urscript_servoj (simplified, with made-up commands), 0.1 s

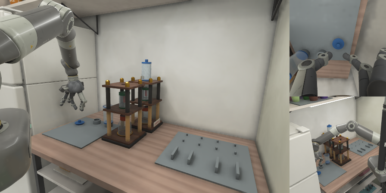R joints -48 58 27 67 -50 67 -56, 404 634 126, 10 5 -99, -45 89 0, 32, tips 0 -29 176, 30 123 158, 0 26 178, -30 124 157. Torso joints 799. Base. Camera 187 -419 417, 56 80 -21, 82 -57 2
servoj([-0.8462, 1.0117, 0.4686, 1.1618, -0.8733, 1.1688, -0.9705])
rq_move(202)
set_thumb([0.000, -0.029, 0.176])
set_index([0.030, 0.123, 0.158])
set_middle([0.000, 0.026, 0.178])
set_ring([-0.030, 0.124, 0.157])
set_torso([0.799])
set_base([0.000, 0.000, 0.0000])

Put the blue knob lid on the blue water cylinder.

servoj([-0.8490, 1.0564, 0.4609, 1.1603, -0.8730, 1.1207, -0.9511])
set_thumb([0.000, -0.029, 0.175])
set_index([0.030, 0.125, 0.157])
set_base([0.000, 0.000, 0.0004])
